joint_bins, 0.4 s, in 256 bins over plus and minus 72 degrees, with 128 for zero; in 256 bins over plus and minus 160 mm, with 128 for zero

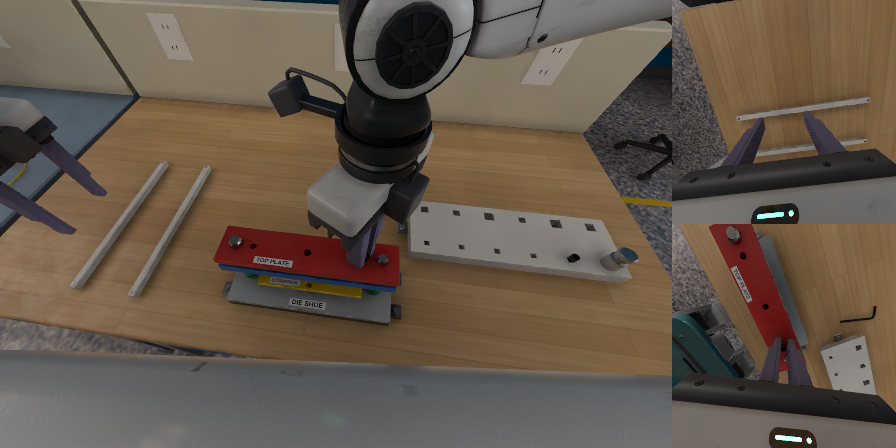R joints 117 18 -100 119 113 -77 42, 306 -25 135, -1 0 -100, 80 -59 -1, 12. L joints 119 81 -117 102 -85 91 -76, 400 461 88, 0 0 -100, 99 -10 0, 73. Torso joints 342. Camera 141 3 448, 56 2 -83, 4 -100 0

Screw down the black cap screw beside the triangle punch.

127 129 128 129 127 128 136 54 128 128 128 128 128 128 128 145 128
